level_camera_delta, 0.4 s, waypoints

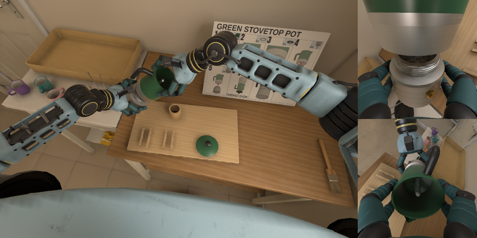R -54 442 373, -70 70 14, -20 -38 90, 73, tips 20 -44 131, 19 45 131, -19 46 131, -19 -44 131. L -164 548 384, 43 71 55, 33 44 -83, 86, tips 19 50 131, 19 -52 131, -19 -54 131, -19 53 132. Base. Head 8 62. Camera 673, 0 88 47, 100 0 0

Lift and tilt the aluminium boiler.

R501498501500500500485t499532494i500450486m500450486r500549485 L502500500500500500485t500468497i500553490m500554492r500447491 B500500500 E500498
